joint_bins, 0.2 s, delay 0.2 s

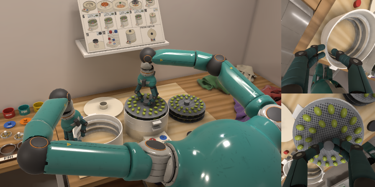R joints 124 28 -80 66 -74 92 20, 528 47 173, 1 0 -100, -71 -70 -1, 21, tips 0 -19 145, 12 18 146, -12 20 147. L joints 96 110 -76 112 -65 71 -35, 428 392 136, 16 -23 -96, 52 -80 28, 15, tips 0 17 146, 12 -16 147, -12 -15 146. Torso joints 438. Base. Camera -452 499 874, 78 -34 -52, -39 -92 1

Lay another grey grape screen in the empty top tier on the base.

126 127 127 128 126 127 128 13 128 128 128 128 128 128 128 128 128 124 128 126 129 127 122 125 31 128 128 128 128 128 128 128 128 128 128 128 128 128
